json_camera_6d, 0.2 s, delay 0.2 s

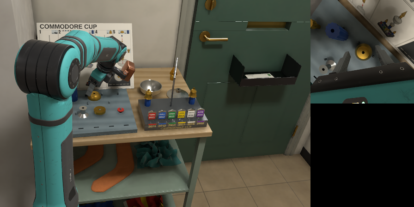R -263 -65 1375, -45 64 62, 36 -51 78, 72. Camera 1590, 8 -82 -57
{"arm": {"position": [-0.263, -0.065, 1.375], "rotation": [-0.816, -0.577, 0.000, 0.358, -0.507, 0.784], "gripper": 0.072}}

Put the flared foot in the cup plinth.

{"arm": {"position": [-0.264, -0.043, 1.390], "rotation": [-0.816, -0.577, 0.000, 0.358, -0.507, 0.784], "gripper": 0.072}}
